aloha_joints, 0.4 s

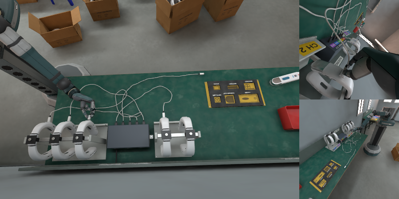R joints 52 76 70 -51 -87, 521 -650 172, 1 -99 -11, 100 1 -1, 1, tips 15 36 124, 17 59 125, 7 45 63. Torso joints 716. Base. Camera 839 -909 989, 3 33 -94, 98 -19 -3
[0.912, 1.335, 1.223, -0.888, -1.515, 0.01, 0.015, 0.036, 0.124, 0.017, 0.059, 0.125, 0.007, 0.045, 0.063, 0.716, 0.000, 0.000, 0.000]

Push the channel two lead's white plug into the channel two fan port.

[0.915, 1.308, 1.228, -0.845, -1.444, 0.01, 0.017, 0.054, 0.117, 0.019, 0.042, 0.119, 0.007, 0.045, 0.062, 0.716, 0.000, 0.000, 0.000]
